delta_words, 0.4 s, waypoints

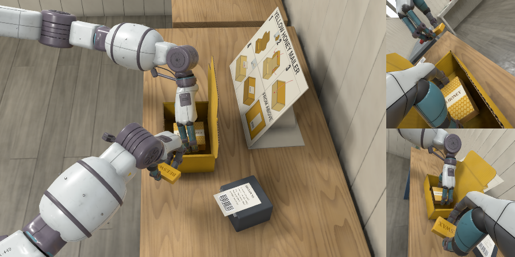R -59 1047 808, 0 100 0, 57 0 82, 35, tips 21 29 153, 30 84 155, 6 85 155. L 11 1158 1035, 18 98 0, -5 1 100, 95, tips 22 0 153, 30 -115 155, 6 -116 155. Base. Camera 1197, 1 74 68, 100 -2 0

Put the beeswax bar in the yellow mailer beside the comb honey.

R left 1 close 15t501515497i500490498m500494498 L down 11 tipaway 0 close 13t500496500i500503501m500502500 B500500500
